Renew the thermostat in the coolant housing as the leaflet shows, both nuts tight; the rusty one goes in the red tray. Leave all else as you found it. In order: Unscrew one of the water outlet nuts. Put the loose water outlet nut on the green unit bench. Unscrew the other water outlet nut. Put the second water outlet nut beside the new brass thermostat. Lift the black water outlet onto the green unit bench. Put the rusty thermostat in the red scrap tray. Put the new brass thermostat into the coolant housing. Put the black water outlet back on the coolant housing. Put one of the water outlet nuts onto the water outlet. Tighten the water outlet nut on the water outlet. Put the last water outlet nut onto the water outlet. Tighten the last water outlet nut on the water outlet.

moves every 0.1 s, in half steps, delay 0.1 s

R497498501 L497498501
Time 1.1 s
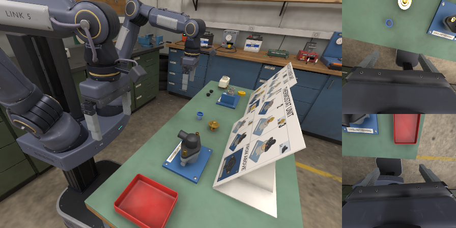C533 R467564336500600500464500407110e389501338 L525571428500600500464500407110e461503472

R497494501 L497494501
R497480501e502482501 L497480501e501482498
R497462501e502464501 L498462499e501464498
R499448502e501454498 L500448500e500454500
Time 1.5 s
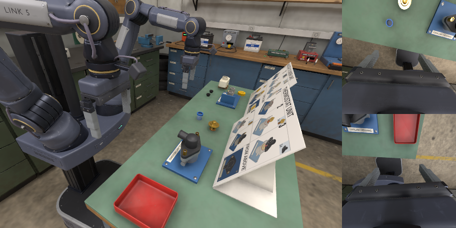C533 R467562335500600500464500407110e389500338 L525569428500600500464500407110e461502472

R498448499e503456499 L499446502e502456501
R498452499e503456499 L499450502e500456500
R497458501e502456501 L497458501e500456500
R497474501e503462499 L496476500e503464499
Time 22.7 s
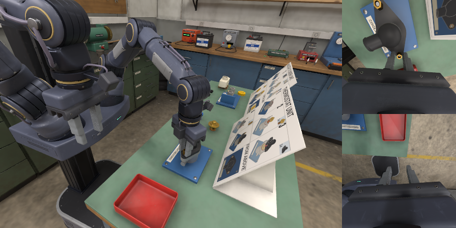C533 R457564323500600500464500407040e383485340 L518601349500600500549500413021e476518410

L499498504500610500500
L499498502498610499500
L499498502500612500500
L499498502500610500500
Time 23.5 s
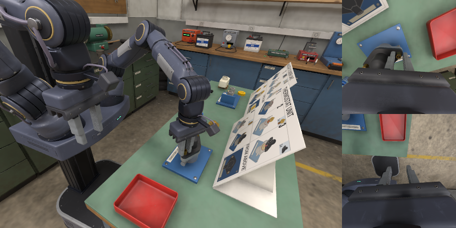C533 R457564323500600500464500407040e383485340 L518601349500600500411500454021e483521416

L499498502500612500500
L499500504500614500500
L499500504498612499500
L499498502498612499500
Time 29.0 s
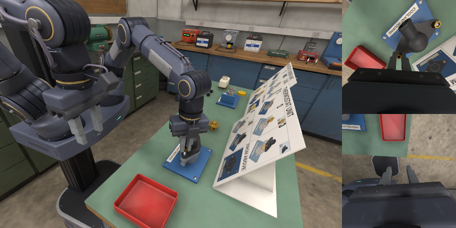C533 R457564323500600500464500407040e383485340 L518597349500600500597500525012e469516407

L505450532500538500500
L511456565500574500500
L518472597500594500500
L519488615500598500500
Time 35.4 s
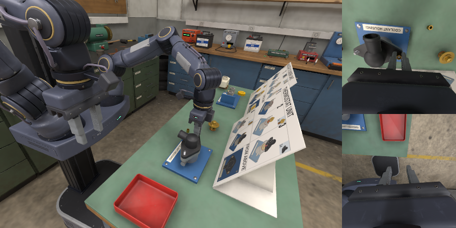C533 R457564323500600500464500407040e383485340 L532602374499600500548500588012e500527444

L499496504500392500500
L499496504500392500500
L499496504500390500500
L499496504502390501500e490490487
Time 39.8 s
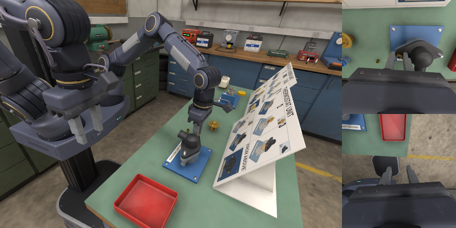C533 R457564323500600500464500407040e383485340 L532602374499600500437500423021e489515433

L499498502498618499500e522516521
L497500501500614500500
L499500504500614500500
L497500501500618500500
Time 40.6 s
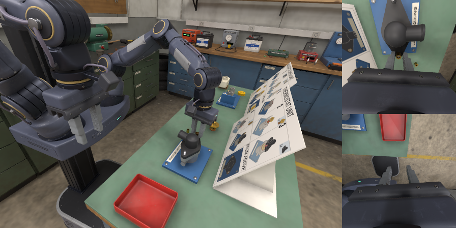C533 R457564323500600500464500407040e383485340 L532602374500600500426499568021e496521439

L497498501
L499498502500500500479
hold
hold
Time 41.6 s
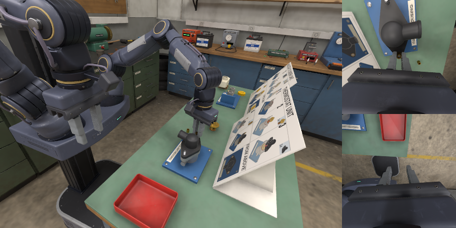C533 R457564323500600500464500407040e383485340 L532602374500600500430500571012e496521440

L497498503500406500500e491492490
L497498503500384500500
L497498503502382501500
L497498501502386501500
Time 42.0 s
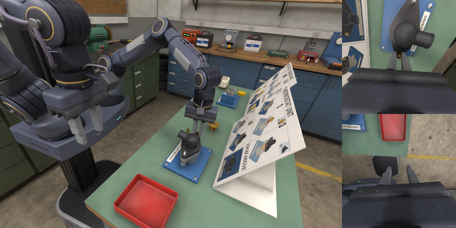C533 R457564323500600500464500407040e383485340 L532602374500600499403500526012e494519439

L497498501500384500500
L497498501500384500500
L497498501500384500500
L499498502500384500500
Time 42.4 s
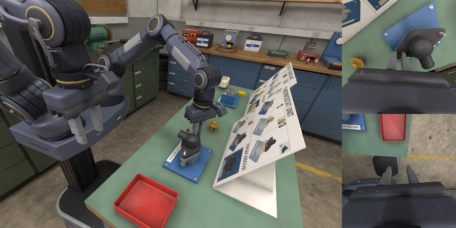C533 R457564324500600500464500407040e383485340 L532602374500600500416500446012e490516435

L499498502500384500500
L499498504500384500500e487492484
L499498504500382500500
L499498504500382500500
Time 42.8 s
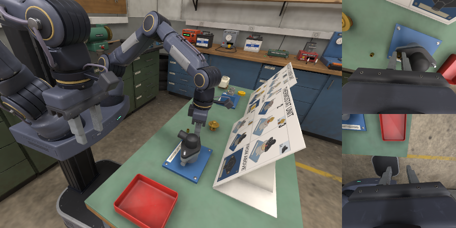C533 R457564323500600500464500407040e383485340 L532602374500600500483500401012e487514431

L499498504500384500500
L499498504500382500500
L499498504502382501500
L499498504502386501500
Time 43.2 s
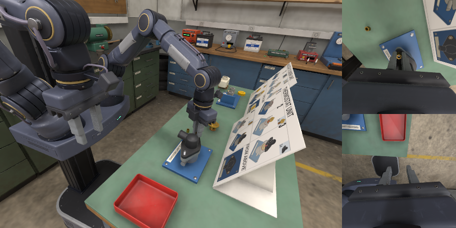C533 R457564323500600500464500407040e383485340 L532602373500600499563500422012e483512427

L498498506500386500500
L498498506500386500500
L498498506502392501510
L498498506502430501509
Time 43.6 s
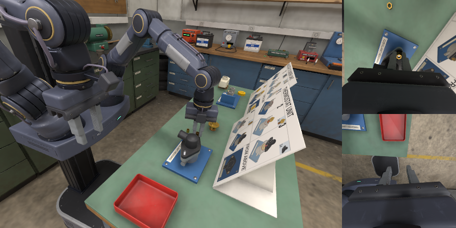C533 R457564323500600500464500407040e383485340 L532601373500600499600500494012e478511422

L498498506502474501500
hold
hold
hold
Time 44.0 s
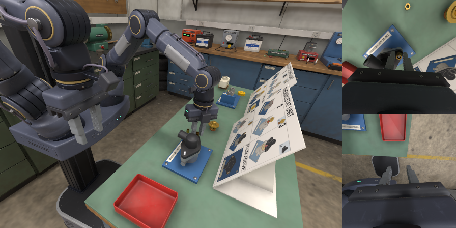C533 R457564323500600500464500407040e383485340 L532601374500600500597500526021e477511420

L497500501500508500500
L497500501500546500500e514502514
L499498502500588500500
L501498503498612499500
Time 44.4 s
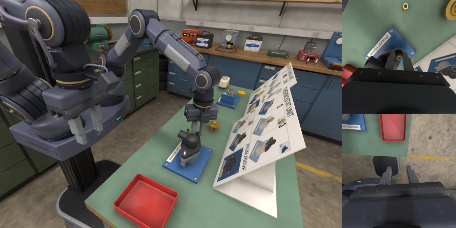C533 R457564323500600500464500407040e383485340 L532602374500600500599500513021e478511421

L499498502498618499500
L497498503500618500500
L497498503500616500500
L499500502500616500500
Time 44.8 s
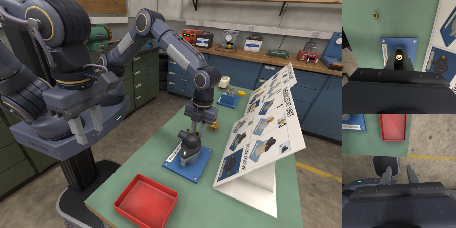C533 R457564323500600500464500407040e383485340 L532601374500600500577500436021e482511426

L499500502500616500500
L499498502500618500500
L499498502500618500500
L499498502500614500500
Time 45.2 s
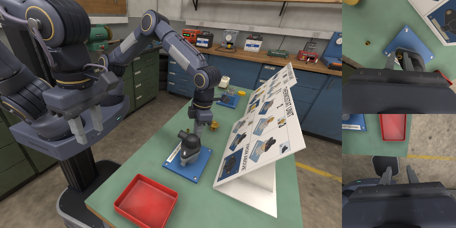C533 R457564323500600500464500407040e383485340 L532602374500600500503500400021e486513430

L497500501500616500500
L497498501500616500500
L499498504500618500500e524518522
L499498502500614500500
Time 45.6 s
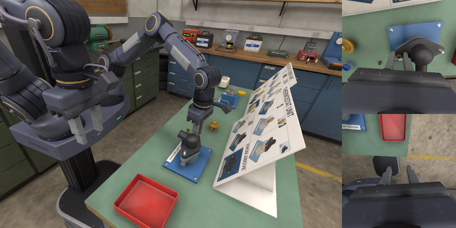C533 R457564323500600500464500407040e383485340 L532602374500600500428500431021e490515434

L499500502500618500500
L497500501500618500500
L499500502500618500500
L497498501500616500500
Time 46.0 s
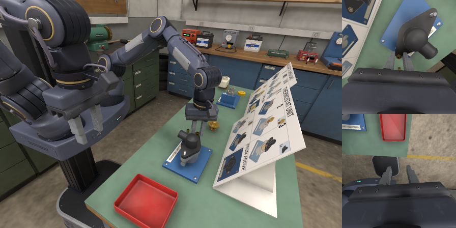C533 R457564323500600500464500407040e383485340 L532601374500600500400500496021e493518438

L499498502500606500500
L499498502500568500500
L499500502500528500500
L497498501
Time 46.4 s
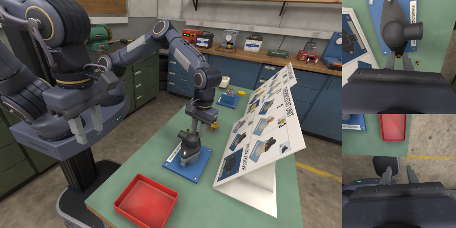C533 R457564324500600500464500407040e383485340 L532602374500600500428499570021e496521440

L497498501498500499479
hold
hold
hold
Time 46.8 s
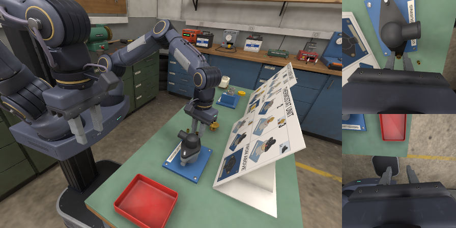C533 R457564323500600500464500407040e383485340 L532601374500600500430500571021e496521440

hold
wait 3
L499498504502454501500
L499498504502406501500
L499498504500386500500
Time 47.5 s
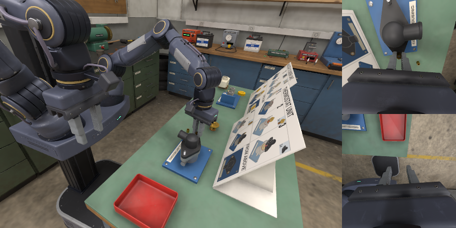C533 R457564323500600500464500407040e383485340 L532601374500600500428500569012e496520440

L499498504500384500500e490490487
L499498504500384500500
L497498503500384500500
L497498503500384500500
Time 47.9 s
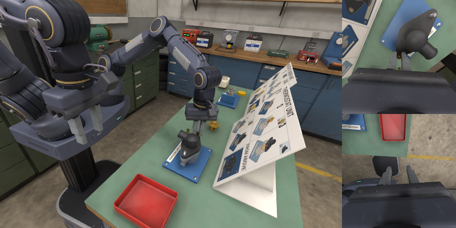C533 R457564323500600500464500407040e383485340 L532601374500600500400500495012e493518437

L497498503500384500500
L497498503500384500500
L497498503499384502500
L497498503499386502500
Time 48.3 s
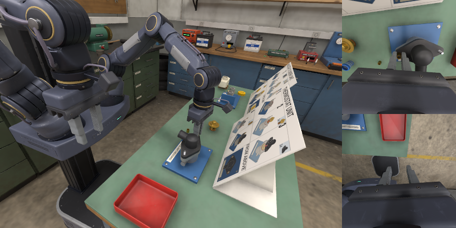C533 R457564323500600500464500407040e383485340 L532601374500600500446500416012e489514433

L497498503500382500500
L497498503500384500500
L497498503499384502500
L497498503499382502500e486498482
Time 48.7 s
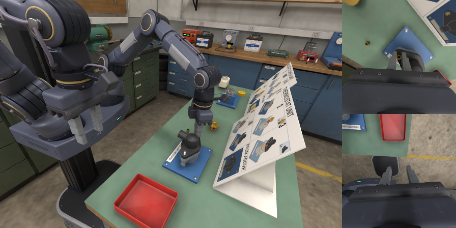C533 R457564323500600500464500407040e383485340 L532601374500600500525500403012e485512429

L497498503500384500500
L497498503500382500500
L497498503500382500500
L497498503500386500500
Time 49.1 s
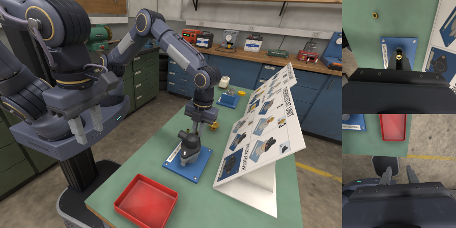C533 R457564323500600500464500407040e383485340 L532601374500600500584500445012e481511425

L497498503500394500510
L497498503500428500509
hold
hold
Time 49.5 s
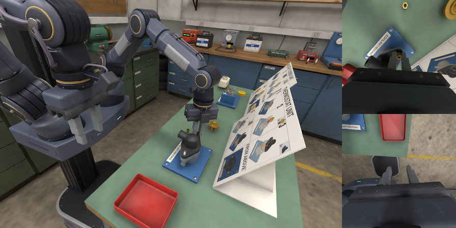C533 R457564323500600500464500407040e383485340 L532601374500600500597500523012e477511420

hold
hold
L499500502500508500500
L499500502500544500500
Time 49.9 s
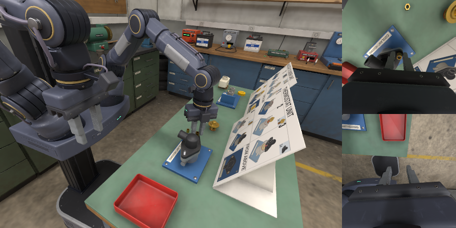C533 R457564323500600500464500407040e383485340 L532601374500600500597500525021e477511420

L499498502500586500500
L499498502500608500500
L499498502500610500500
L499498504499612502500
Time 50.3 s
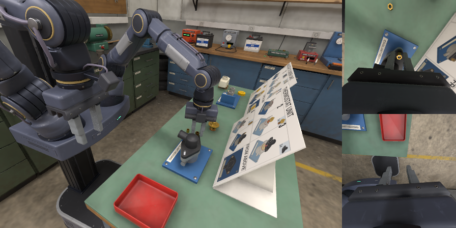C533 R457564323500600500464500407040e383485340 L532601374500600500597500475021e479511423

L499498502500612500500e526508527
L499498502500612500500
L499498502500612500500
L499498502500610500500
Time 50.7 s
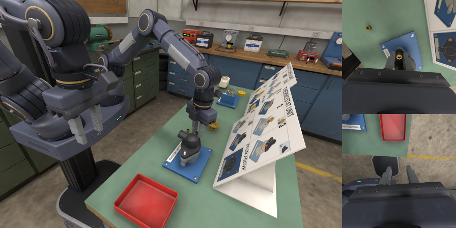C533 R457564323500600500464500407040e383485340 L532601374500600500548500413021e484512428

L497498501500612500500
L497500503500612500500
L499500504500612500500
L499498502500612500500
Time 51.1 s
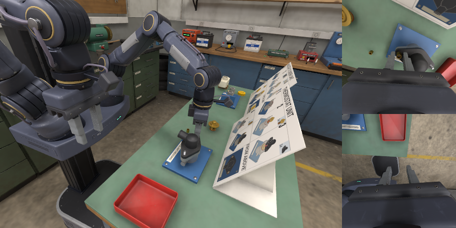C533 R457564323500600500464500407040e383485340 L532601374500600500471500404021e488514432

L499498502500612500500
L499498502500612500500
L497500501500610500500
L497500501500610500500
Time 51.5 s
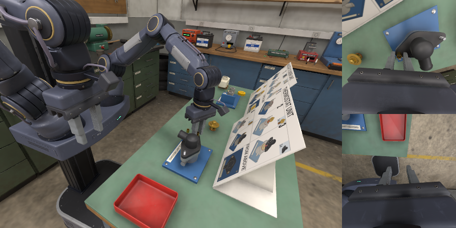C533 R457564323500600500464500407040e383485340 L532601374500600500411500455021e491516435

L497500501500612500500
L499498502500612500500e519520516
L499498502500610500500
L499498502500610500500
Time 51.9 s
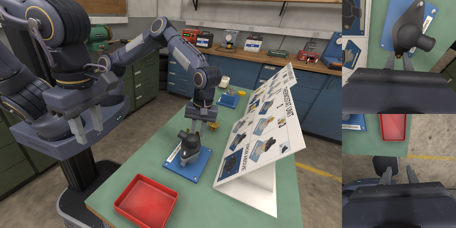C533 R457564323500600500464500407040e383485340 L532601374500600500403500524021e494519439

L499498502500614500500
L497498501500612500500
L499500502500610500500
L497500501500612500500
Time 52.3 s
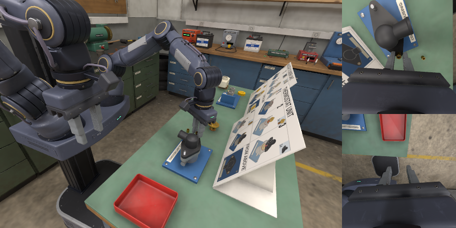C533 R457564323500600500464500407040e383485340 L532601374500600500458500591021e497523441

L499498502498606499500
L499498504498568499500
L499498504500526500500
hold
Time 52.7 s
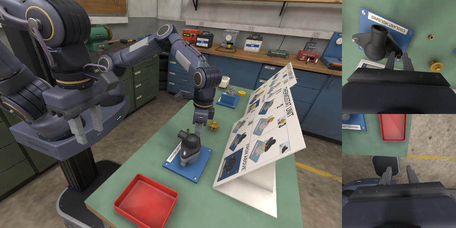C533 R457564324500600500464500407040e383485340 L532601374500600500525500597021e499525443

L497500501500500500479
L497500501
hold
hold
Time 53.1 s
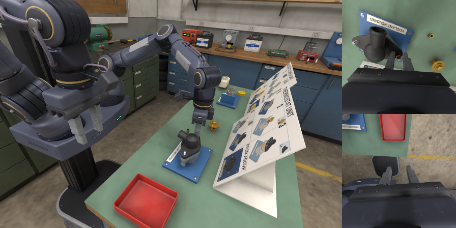C533 R457564323500600500464500407040e383485340 L532601374500600500527500596021e499525443

hold
hold
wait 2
L499498502500454500500e501502498
L499498502500410500500
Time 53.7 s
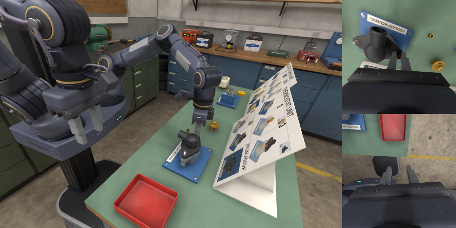C533 R457564323500600500464500407040e383485340 L532601374500600500527500596012e499525443

L499498504500388500500
L499496504500388500500
L499496504500390500500
L499496504500390500500
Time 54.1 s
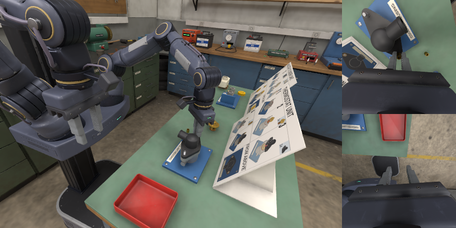C533 R457564323500600500464500407040e383485340 L532601373500600500457500590012e497523441

L499496504500390500500
L499496504502388501500
L498496506502386501500
L498496506500388500500
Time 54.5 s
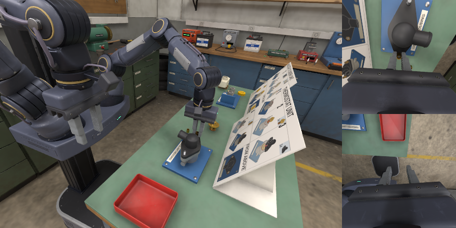C533 R457564323500600500464500407040e383485340 L532601373500600500405500533012e494519438

L498496506500388500500e489490489
L498496506502388501500
L498494506500388500500
L496494505500390500500
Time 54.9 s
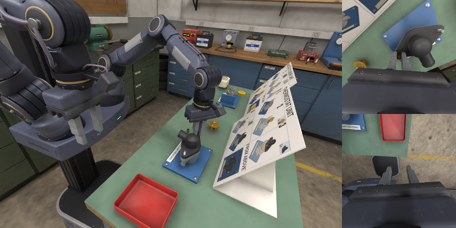C533 R457564323500600500464500407040e383485340 L532601373500600500412500453012e491517436

L496494505501390503500
L496494505499388502500
L496494505500388500500
L496494505502390501500
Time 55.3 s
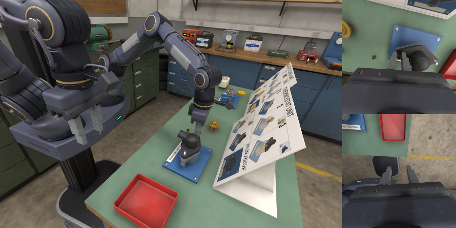C533 R457564323500600500464500407040e383485340 L533601374500600500472500404012e488514432

L496494505500386500500
L495494502500388500500
L495494502499390502500
L495494502499390502500
